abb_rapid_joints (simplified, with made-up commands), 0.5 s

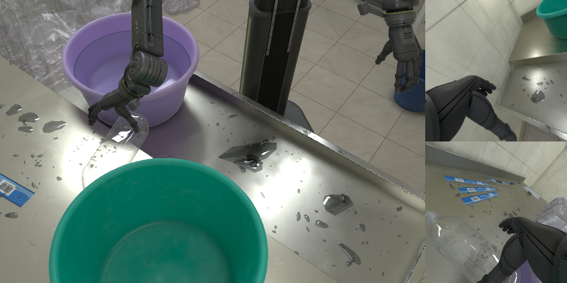R joints 73 75 -88 66 56 -80 121, 442 -676 121, 17 -4 -98, -48 -87 -5, 81, tips 13 -20 98, 18 99 98, 3 100 100, -11 101 97, -24 97 79. L joints 114 12 -112 91 76 -67 85, 568 -29 279, 0 0 -100, -100 0 0, 81, tips 13 10 103, 18 -89 104, 3 -90 105, -11 -90 102, -24 -88 86. Torso joints 787. Camera 1198 -660 951, -61 20 -77, 26 96 4
T_ROB_R: MoveAbsJ [72.7,75.1,-88.2,65.7,56.3,-80.5,120.6], v10, fine, tool0;
T_ROB_R: g_MoveTo 80.6;
T_ROB_R: Set_thumb [13.0,-20.3,97.7];
T_ROB_R: Set_index [17.5,99.3,98.4];
T_ROB_R: Set_middle [3.2,99.9,99.5];
T_ROB_R: Set_ring [-10.6,100.5,96.5];
T_ROB_R: Set_little [-24.0,97.3,78.5];
T_ROB_L: MoveAbsJ [114.1,11.9,-111.5,91.4,75.6,-66.7,84.9], v10, fine, tool0;
T_ROB_L: g_MoveTo 80.6;
T_ROB_L: Set_thumb [12.6,10.3,103.3];
T_ROB_L: Set_index [17.7,-89.1,104.2];
T_ROB_L: Set_middle [3.3,-89.6,105.2];
T_ROB_L: Set_ring [-10.5,-90.1,102.1];
T_ROB_L: Set_little [-23.6,-87.9,85.7];
Set_torso [787.4];

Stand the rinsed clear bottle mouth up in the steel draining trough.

T_ROB_R: MoveAbsJ [79.8,68.5,-98.8,52.1,66.0,-81.1,117.1], v150, fine, tool0;
T_ROB_R: Set_thumb [12.9,-20.5,97.5];
T_ROB_R: Set_index [17.5,99.2,98.1];
T_ROB_R: Set_middle [3.3,100.0,99.5];
T_ROB_R: Set_ring [-10.6,100.6,96.3];
T_ROB_R: Set_little [-24.0,97.6,78.7];
T_ROB_L: MoveAbsJ [114.1,11.9,-111.6,91.5,75.5,-66.7,85.0], v10, fine, tool0;
Set_torso [788.6];
